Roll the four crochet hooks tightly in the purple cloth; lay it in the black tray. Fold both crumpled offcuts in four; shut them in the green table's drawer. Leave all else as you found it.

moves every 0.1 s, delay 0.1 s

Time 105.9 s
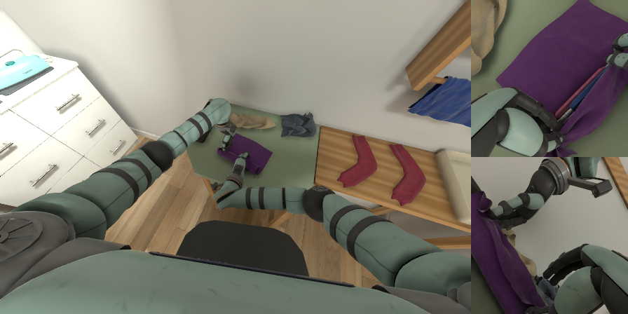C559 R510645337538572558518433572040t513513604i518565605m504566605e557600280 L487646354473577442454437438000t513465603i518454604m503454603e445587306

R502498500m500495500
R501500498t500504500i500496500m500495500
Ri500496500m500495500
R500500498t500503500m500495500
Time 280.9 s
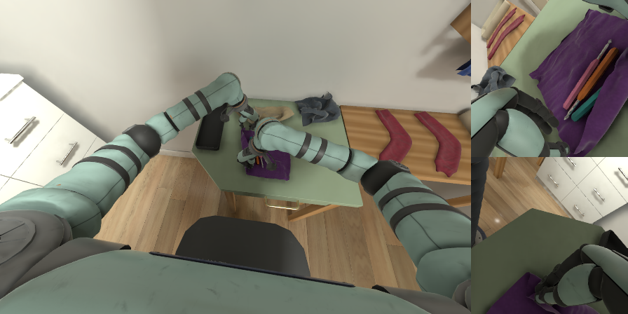C562 R512633315527596497405527511000t512535606i517541605m502540606e588585284 L510623354483598509401483501021t513477604i518445605m504444605e438580307

R499499499
R498499499
R498499499
R498499499
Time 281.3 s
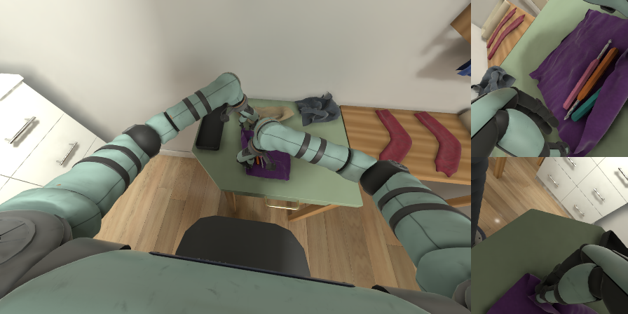C562 R512633315527596497405527511000t511535606i517541605m502540606e588585284 L510623354483598509401483501021t513477604i518445605m504444605e438580307

R498499499
R497499500
hold
R498498499
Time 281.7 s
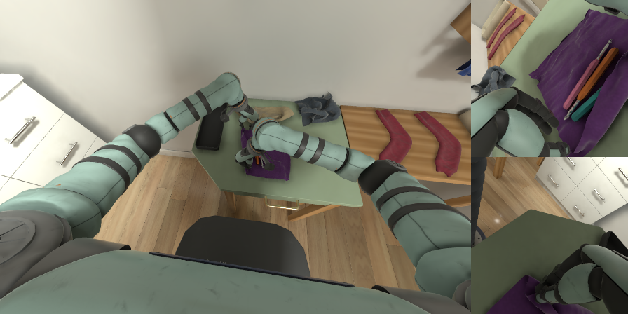C562 R511633315527596497405527511000t511535606i517541605m502540606e587586284 L510623354483598509401483501021t513477604i518445605m504444605e438580307

R499498499
hold
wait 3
R499496499500500501500
R497492499500500502500
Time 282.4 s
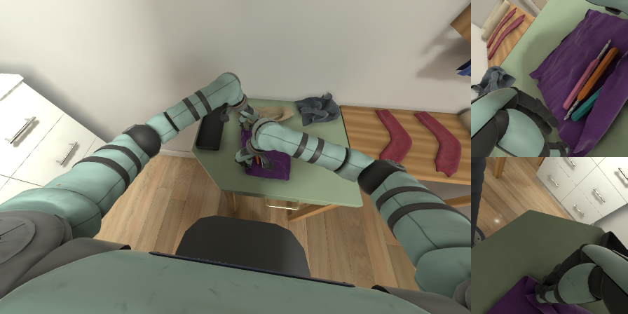C562 R510633315527596497404527511000t511535606i517541605m502540606e586586285 L510623354483598509401483501021t513477604i518445605m504444605e438580307

R497491500501500502500
R497491500501500502500
R496490499500500503500
R495489500500500504500
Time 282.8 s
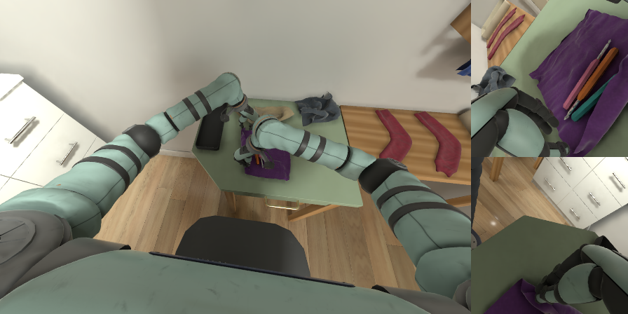C562 R509630315524597497404524511000t511535606i517541605m502540606e587585285 L510623354483598509401483501021t513477604i518445605m504444605e438580307

R495489500501500505500
R495490500501500505500
R497494499
hold
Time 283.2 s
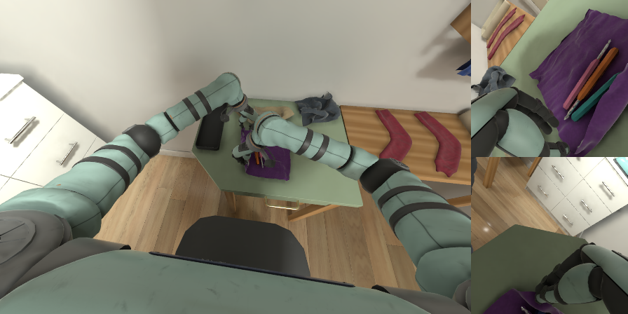C562 R506626315517598498402517512000t511535606i517541605m502540606e587585285 L510623354483598509401483501021t513477604i518445605m504444605e438580307

hold
hold
R496499500
R491499500
R490499500
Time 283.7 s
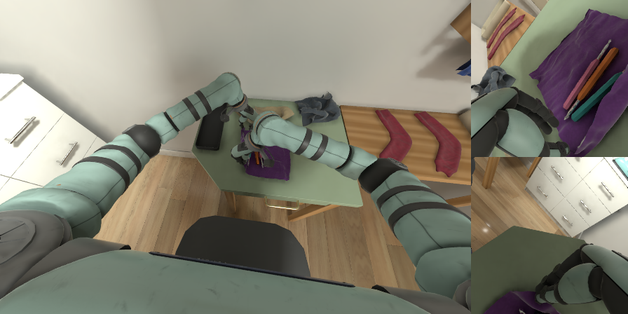C562 R505626316517598498402517512000t511535606i517541605m502540606e587585285 L510623354483598509401483501021t513477604i518445605m504444605e438580307

R490499500
R491500500
R491500500e490504501
hold
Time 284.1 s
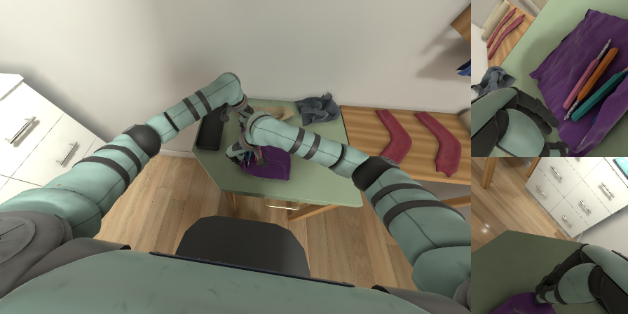C562 R501626316517598498402517512000t511535606i517541605m502540606e583585287 L510623354483598509401483501021t513477604i518445605m504444605e438580307

hold
R500498499
hold
L500499498500499501500
L499501496499496503500
L498503495498493504500
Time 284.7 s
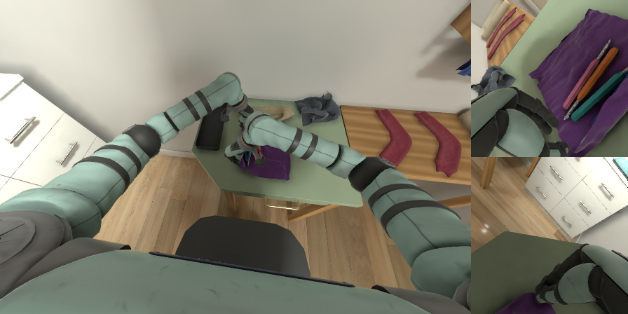C562 R500626316517598498402517512000t511535606i517541605m502540606e581586286 L510623354482598509402482501021t513477604i518445605m504444605e438580307

L498505494498491505500
L498505494498490506500
L498505494498490506500
L497505494498491505500
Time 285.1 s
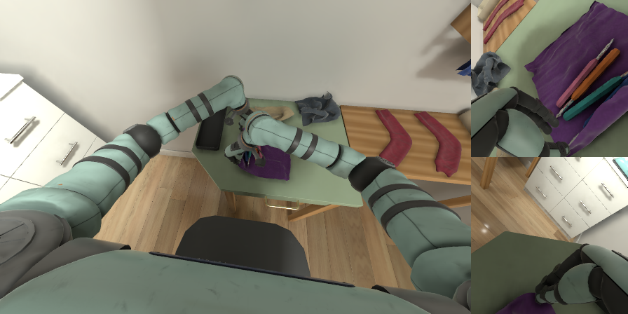C562 R500626316517598498402517512000t511535606i517541605m502540606e581586286 L509626352475597503404475489021t513477604i518445605m504444605e439580307

L497505494497491505500
L498505494497491505500
L499504496498494504500
L499504498499497502500
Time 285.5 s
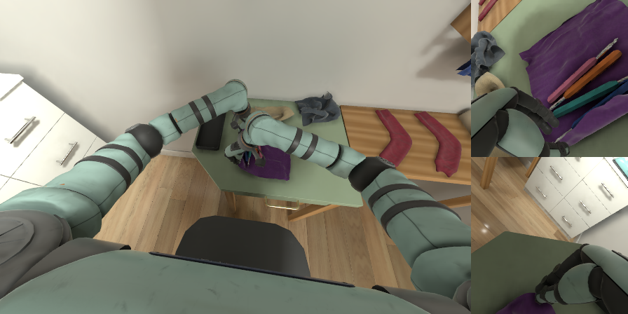C562 R500626316517598498402517512000t511535606i517541605m502540606e581586286 L507629350467594495408467477021t513477604i518445605m504444605e440580307

L499505499499498501500
L500505499498499501500
L500505499498499501500
L500504499498499501500
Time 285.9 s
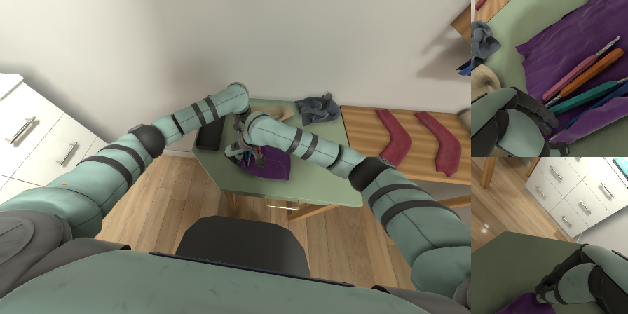C562 R500626316517598498402517512000t511535606i517541605m502540606e581586287 L507632349465593491410464475021t513477604i518445605m504444605e442581307

L498502499499499501500
L497499498
L496498498
L495498498
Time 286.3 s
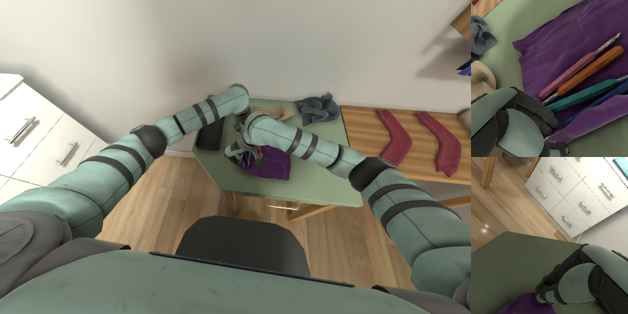C562 R500626316517599498402517512000t511535606i517541605m502540606e581586286 L506633349464593489411462474021t513477604i518445605m504444605e442581307

L495498498
L495497498
L495496497
L495496497
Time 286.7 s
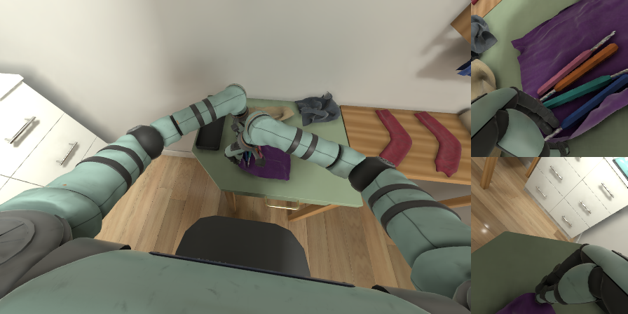C562 R500626316517598498402517512000t511535606i517541605m502540606e581586286 L504633349464593490411462474021t513477604i518445605m504444605e440581307

hold
hold
hold
hold
Lt500497500i500501500m500502500
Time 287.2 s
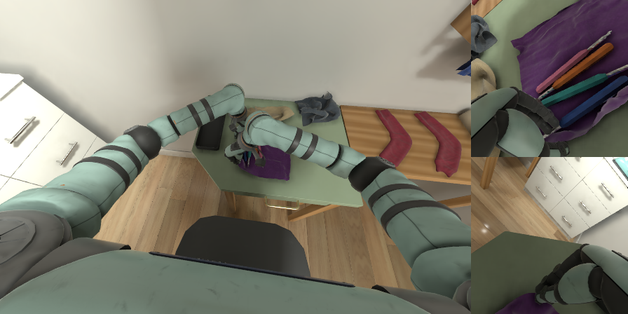C562 R500626316517598498402517512000t511535606i517541605m502540606e581586286 L503632348464593489411462474021t513477604i518445605m504444605e438581306

Lt500495500i500504500m500505500
Lt500495500
Lt500495500i500504500m500505500
Lt500496500i500504500m500505500
Lt500496500i500504500m500505500
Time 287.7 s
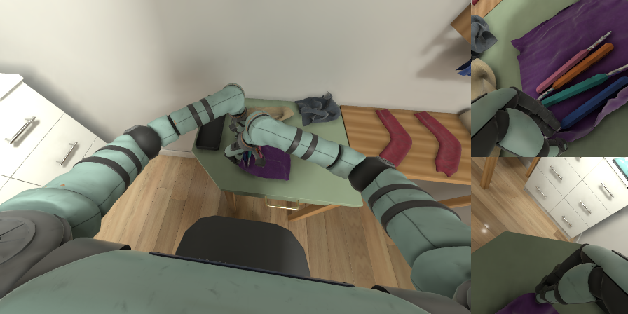C562 R500626316517598498402517512000t511535606i517541605m502540606e581586286 L503632348464593489411462474011t513472604i518448605m504449605e438581306

Lt500496500i500504500m500505500
Lt500495500i500504500m500505500
Lt500495500i500504500m500505500
Lt500495500i500505500
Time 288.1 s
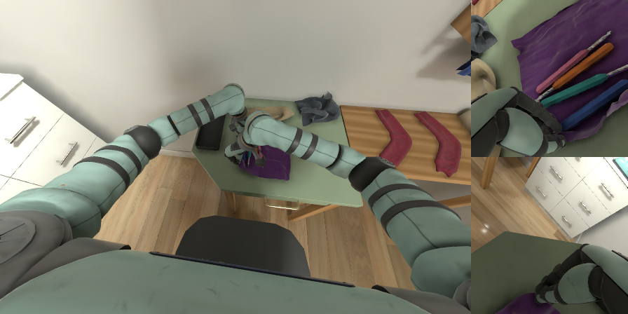C562 R500626316517598498402517512000t511535606i517541605m502540606e581586286 L503632348464593489411462474001t513468605i518453605m504455605e438581306

Lt500498500i500502500m500501500
L501498499t500494498i500504499m500503499
L502499500m500502499
L502499500
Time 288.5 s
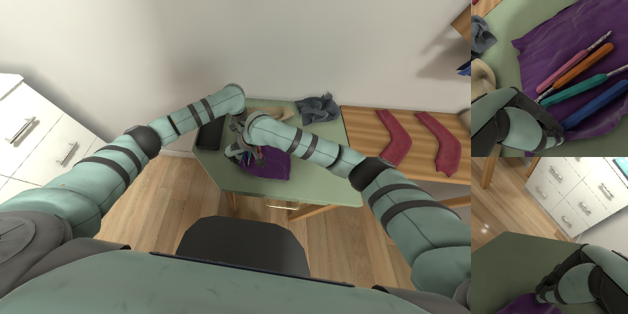C562 R500626316517598498402517512000t511535606i517541605m502540606e581586286 L503632348464593489411462474000t513465605i518456606m504458605e438581306

L502499499
L502499499
L502499499
L502498500
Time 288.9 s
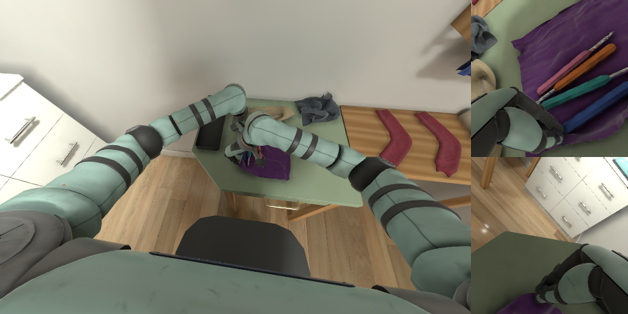C562 R500626316517598498402517512000t511535606i517541605m502540606e581586286 L504632349464593489411462474000t513464604i518456606m504458605e440581307

L502498500
hold
hold
hold
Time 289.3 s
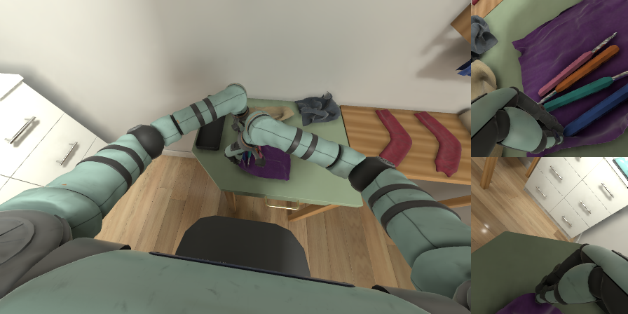C562 R500626316517598498402517512000t511535606i517541605m502540606e581586286 L505632349464593489411462474000t513464604i518456606m504458605e440581307

hold
hold
L497497498502501493500
L494495496503502486500
